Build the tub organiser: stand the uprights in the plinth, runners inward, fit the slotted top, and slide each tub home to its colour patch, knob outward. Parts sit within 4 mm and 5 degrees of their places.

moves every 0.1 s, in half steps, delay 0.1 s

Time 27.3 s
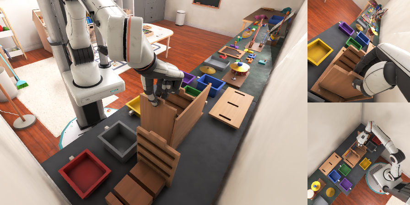C542 R511596361507600499562496579006t520553676i534579678m510581677r485561579l469560572e433519418

hold
R496494502
R496490504
R498490504500502500500
R500492506500504500500
R502498504500504500500
R500504502
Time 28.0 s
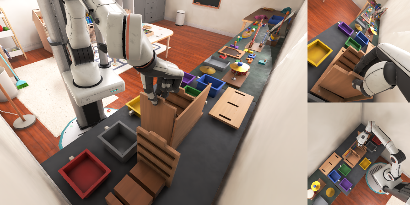C542 R511595362507600499563496578006t520553676i534579678m510581677r485561579l469560572e433518419

R498508500
R496508500
R496506500500502498500t504526490i497486495
R496508502
R498506500500502500500
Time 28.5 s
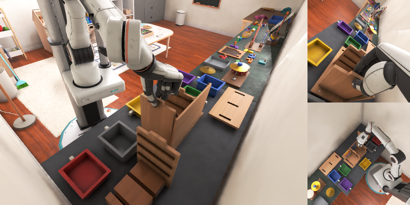C542 R511598362507600499564496577006t521553676i533580678m510581677r485561579l469560572e433518419

R500506500
R502506498500500502500
R504506496502500502500
R504504496502500502500
R504504496502500502500
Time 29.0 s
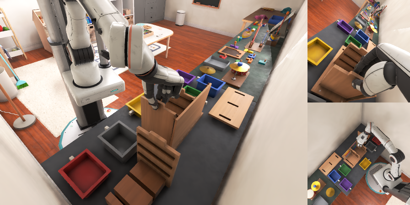C542 R511601361505600500565496576006t521553676i533580678m510581677r485561579l469560572e434519418

R504502496502500504500
R504504496502502504500m498485493
R502502496
hold
hold
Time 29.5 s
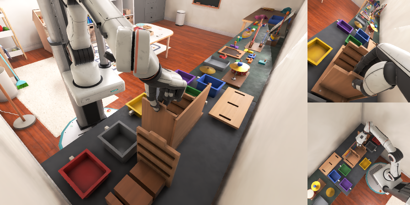C542 R513602360503600502565497576006t521553676i533580678m510581677r485561579l469560572e436521415

Rt503521493i498489496m498488494
R498498500500500500500t501508498i499496499m499495498
Rt500499500i500501500m501500500
R498496500i500501500m501501500
Rt500499500i500502500m500502500
R496494502t500498500i500502500m500502500
R498486502t500495500i500506500m500504500r500499501l500499501
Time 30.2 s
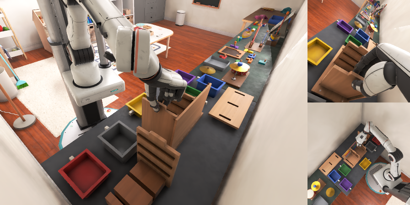C542 R513601360502600502565497576011t520551676i533582678m510584678r485561579l469560572e436521415

R498476502t501490500i500510500m500510500r500498506l501498505
R498462498t501488500i500512500m500511500r500498505l501498504
R498452490498500500500m499508500r500498509l501498507
R499456464494498498500l500499505
R499468438488498496500r500499506l500500504
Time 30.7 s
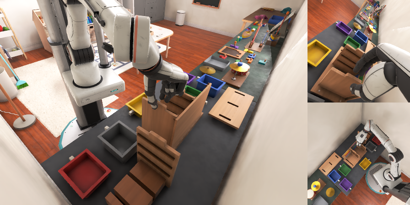C542 R513594359503600501565497576036t521538676i533595678m509595678r486558586l469557578e436521415

R488486413484500491500l501500502
R476494403483500487500r500500503l501500502
R468498401485498483500l501500502
R472496413487496483500l501500502
R483506433491496488500l501499501
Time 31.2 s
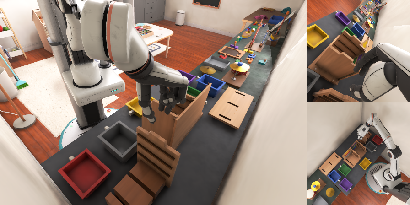C542 R510589336512599489564501577039t521537676i533596678m509596678r486557593l469556583e436527405

R494514456492496492500
R497514478
R498502494
hold
hold
